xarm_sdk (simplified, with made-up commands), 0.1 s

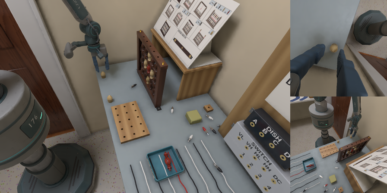R 383 363 67, 0 -1 -100, -96 -28 1, 39. Camera 591 -421 690, 6 67 -74, 100 -6 4
arm.set_servo_cartesian([383.1, 363.3, 67.4, 179.7, -0.5, -73.9])
arm.set_gripper_position(372)

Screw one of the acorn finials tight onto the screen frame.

arm.set_servo_cartesian([382.9, 363.6, 63.8, 179.7, -0.5, -73.8])
